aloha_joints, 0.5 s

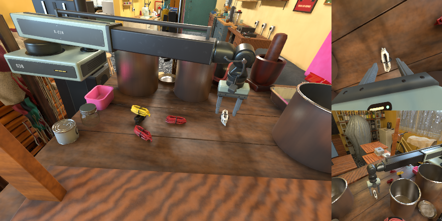R joints -81 356 8 -87 87, 152 884 49, -13 7 -99, -11 -99 -6, 62. Torso joints 703. Camera 761 667 447, -81 -7 -58, -13 99 7
[-1.416, 0.356, 0.139, -1.520, 1.522, 0.56, 0.703]

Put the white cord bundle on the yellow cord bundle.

[-1.415, 0.356, 0.146, -1.518, 1.520, 0.56, 0.679]
